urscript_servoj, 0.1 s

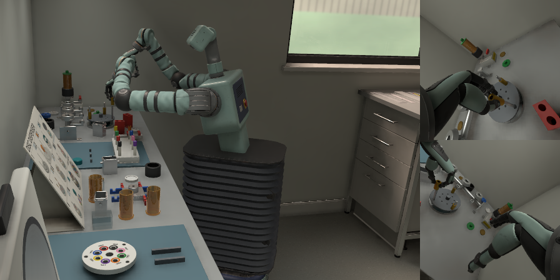R joints 80 44 2 80 107 -139 46, 638 -281 244, 0 0 -100, 87 50 0, 81, tips 13 -10 103, 18 89 104, 3 90 105. L joints 96 27 -50 83 84 -104 81, 615 -46 144, 0 0 -100, -94 34 0, 8, tips 13 -28 104, 20 -48 105, 6 -49 105. Torso joints 139. Base. Camera -341 1992 713, 21 -92 -32, -97 -24 6
servoj([1.3942, 0.7746, 0.0398, 1.3961, 1.8729, -2.4247, 0.7962]) # right
rq_move(0) # right
set_thumb([0.013, -0.010, 0.103]) # right
set_index([0.018, 0.089, 0.104]) # right
set_middle([0.003, 0.090, 0.105]) # right
servoj([1.6690, 0.4731, -0.8759, 1.4564, 1.4647, -1.8165, 1.4100]) # left
rq_move(230) # left
set_thumb([0.013, -0.028, 0.104]) # left
set_index([0.020, -0.048, 0.105]) # left
set_middle([0.006, -0.049, 0.105]) # left
set_torso([0.139])
set_base([0.000, 0.000, 0.0000])

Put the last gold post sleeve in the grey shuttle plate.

servoj([1.6631, 0.4752, -0.8784, 1.4679, 1.4405, -1.8060, 1.4102]) # left
rq_move(255) # left
set_thumb([0.014, -0.039, 0.100]) # left
set_index([0.019, -0.044, 0.104]) # left
set_middle([0.005, -0.043, 0.102]) # left
set_base([0.000, 0.000, -0.0003])
